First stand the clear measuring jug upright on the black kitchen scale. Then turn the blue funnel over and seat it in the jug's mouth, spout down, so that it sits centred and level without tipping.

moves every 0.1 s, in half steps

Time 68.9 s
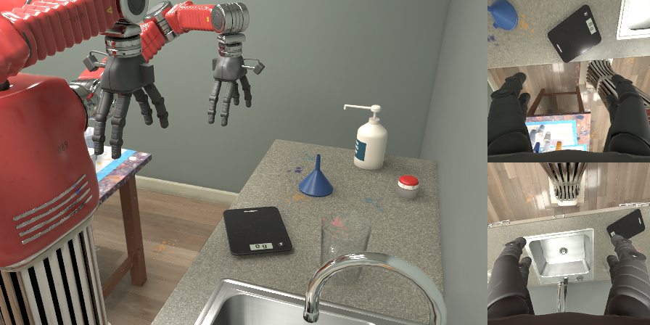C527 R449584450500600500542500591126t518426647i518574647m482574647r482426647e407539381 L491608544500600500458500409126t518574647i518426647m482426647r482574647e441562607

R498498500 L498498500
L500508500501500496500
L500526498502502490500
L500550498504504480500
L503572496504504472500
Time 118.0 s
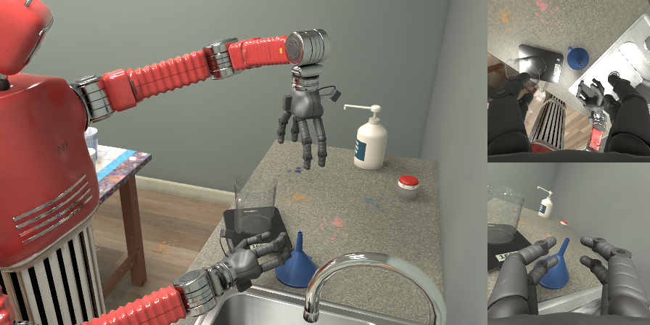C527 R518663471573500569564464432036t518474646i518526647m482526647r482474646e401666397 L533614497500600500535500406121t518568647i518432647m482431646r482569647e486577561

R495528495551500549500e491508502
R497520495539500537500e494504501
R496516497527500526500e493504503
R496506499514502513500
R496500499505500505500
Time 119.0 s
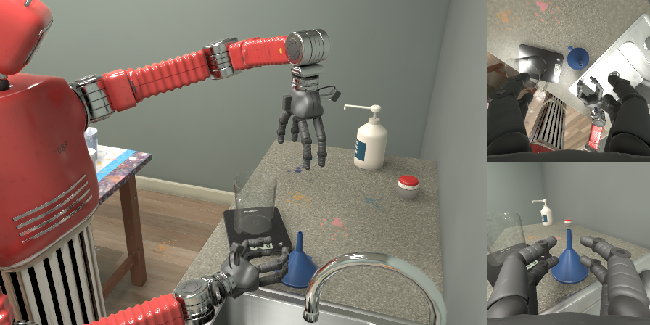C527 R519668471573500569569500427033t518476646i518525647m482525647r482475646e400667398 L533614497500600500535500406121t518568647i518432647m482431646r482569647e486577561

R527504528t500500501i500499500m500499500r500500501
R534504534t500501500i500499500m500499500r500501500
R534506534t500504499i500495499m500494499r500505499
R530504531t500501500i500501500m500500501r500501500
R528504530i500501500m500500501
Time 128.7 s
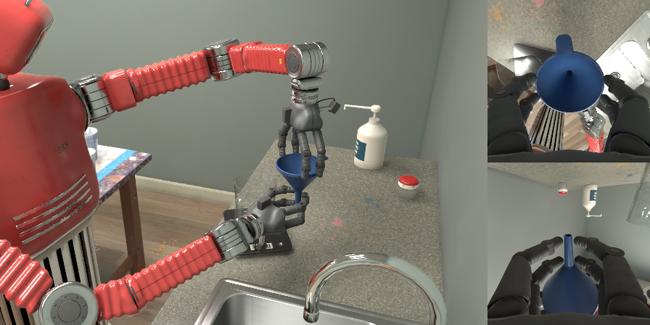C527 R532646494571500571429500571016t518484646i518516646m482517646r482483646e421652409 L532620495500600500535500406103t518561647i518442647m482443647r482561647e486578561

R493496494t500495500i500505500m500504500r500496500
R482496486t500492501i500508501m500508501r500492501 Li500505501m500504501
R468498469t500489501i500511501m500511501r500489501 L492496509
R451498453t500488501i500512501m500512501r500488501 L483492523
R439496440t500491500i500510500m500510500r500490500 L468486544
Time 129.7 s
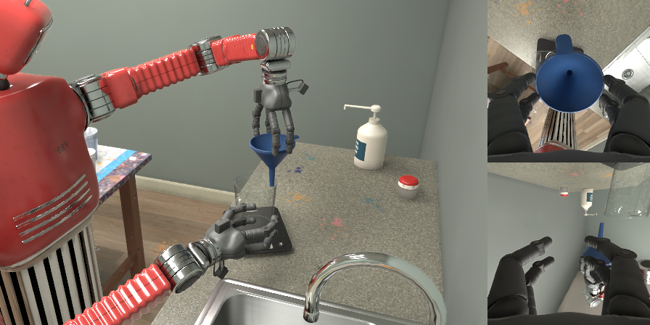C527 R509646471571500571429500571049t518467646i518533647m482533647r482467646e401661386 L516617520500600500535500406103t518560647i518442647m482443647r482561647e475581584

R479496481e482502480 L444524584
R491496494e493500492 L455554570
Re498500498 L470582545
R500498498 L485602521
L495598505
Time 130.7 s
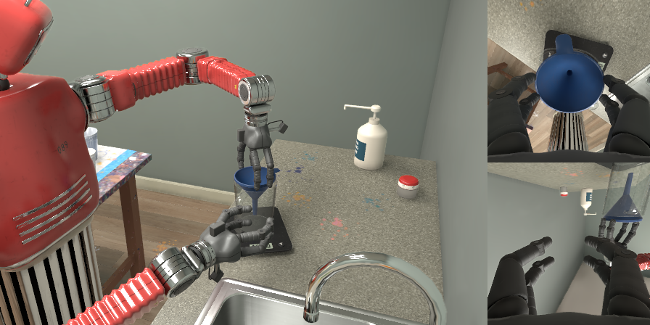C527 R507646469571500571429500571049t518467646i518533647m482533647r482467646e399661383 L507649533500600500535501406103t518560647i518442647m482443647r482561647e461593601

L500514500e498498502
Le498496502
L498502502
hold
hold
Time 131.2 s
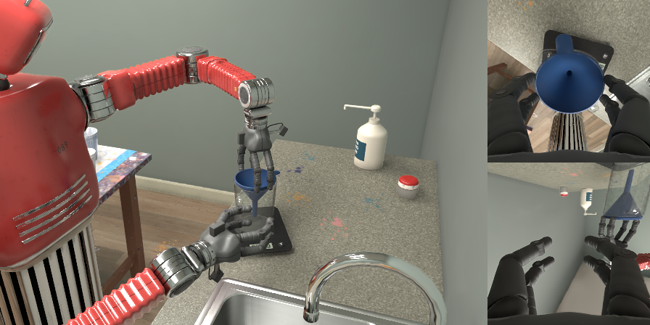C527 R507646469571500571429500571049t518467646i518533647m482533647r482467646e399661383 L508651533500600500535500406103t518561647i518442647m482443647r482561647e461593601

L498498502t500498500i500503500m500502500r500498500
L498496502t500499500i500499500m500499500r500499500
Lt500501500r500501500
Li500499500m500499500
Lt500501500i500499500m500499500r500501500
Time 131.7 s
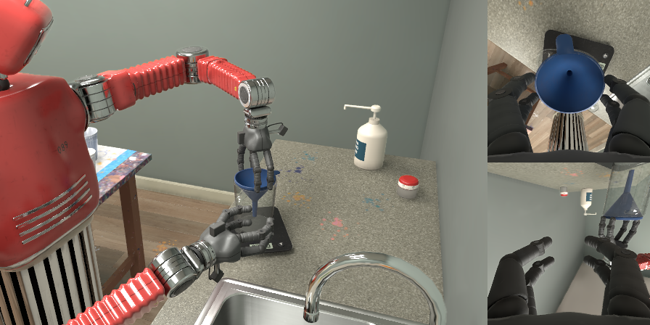C527 R507646469571500571429500571049t518467646i518533647m482533647r482467646e399661383 L507651533500600500535501406106t518563646i518440647m482442647r482563647e461593601

Lt500501500i500498500m500498500r500501500
Lt500505500i500495500m500494500r500505500
Lt500506500i500493500m500493500r500507500
Lt500504500m500494500
Lm500496500r500502500
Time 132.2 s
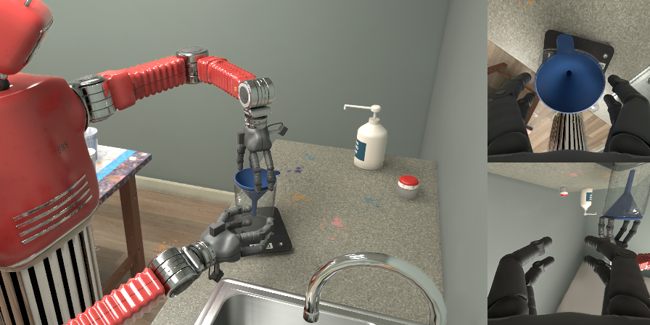C527 R507646469571500571429500571049t518467646i518533647m482533647r482467646e399661383 L507651533500600500535500406119t518568646i518433647m482434647r482570647e461593601

Lr500499500
L500494502i500499500m500498500
L500478502t500503501i500496500m500496500r500503500
L498460500t500506501i500493500m500494500r500505500
L492434500t500505500
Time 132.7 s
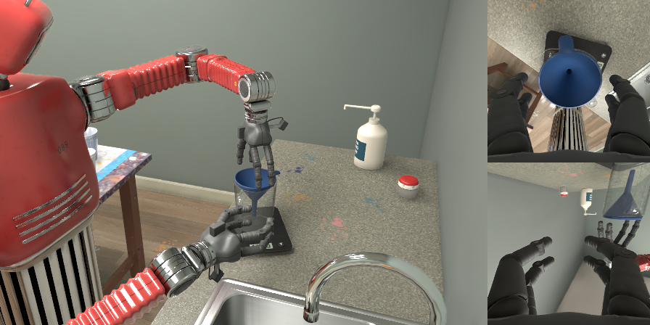C527 R507646469571500571429500571049t518467646i518533647m482533647r482467646e399661383 L508647533500600500535500406126t518571647i518429647m482429647r482572647e461592601

L484412499r500502500
L473406501m500499500
L465410501
L469430502
L478454499
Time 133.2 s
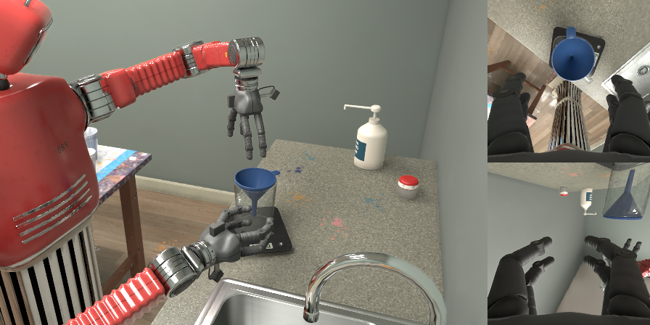C527 R507646469571500571429500571049t518467646i518533647m482533647r482467646e399661383 L501626533500600500535500406126t518574647i518426647m482426647r482574647e461588601

L488478500
L496490499
hold
hold
hold
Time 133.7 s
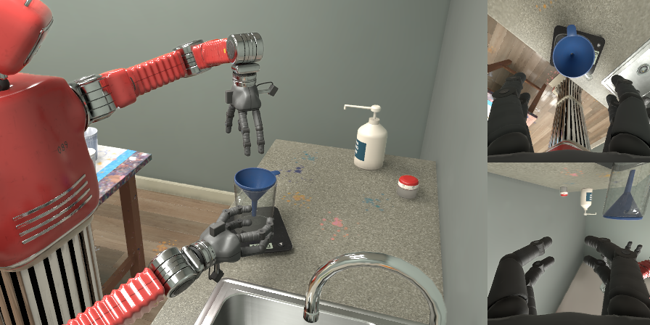C527 R507646469571500571429500571049t518467646i518533647m482533647r482467646e399661383 L500623533500600500535500406126t518574647i518426647m482426647r482574647e461588601

hold
hold
hold
hold
hold
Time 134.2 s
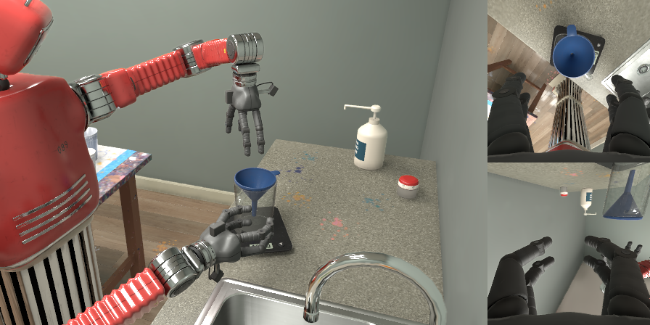C527 R507646469571500571429500571049t518467646i518533647m482533647r482467646e399661383 L500623533500600500535500406126t518574647i518426647m482426647r482574647e461588601

done
